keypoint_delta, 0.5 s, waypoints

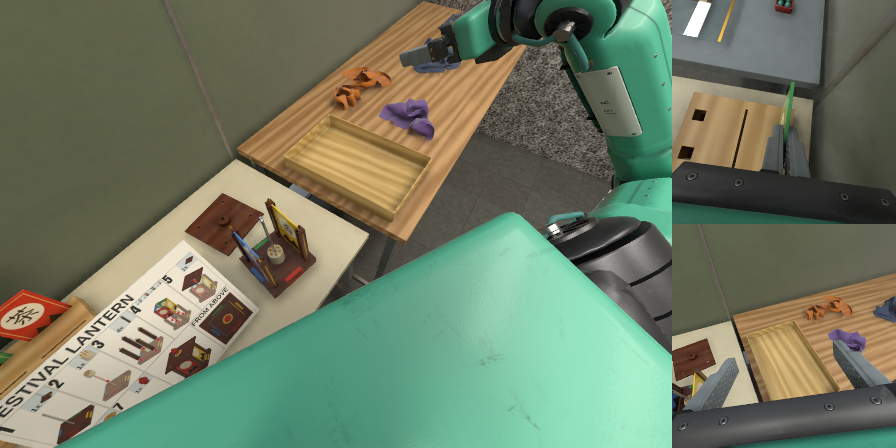R 160 206 483, -40 53 75, 79 -22 57, 110. L -853 639 49, -36 77 -52, -82 0 57, 3. Base. Camera 800, 0 84 54, 100 0 0

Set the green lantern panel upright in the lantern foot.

R500500500500500500500500500 L503462501502500498495500503 B500500500
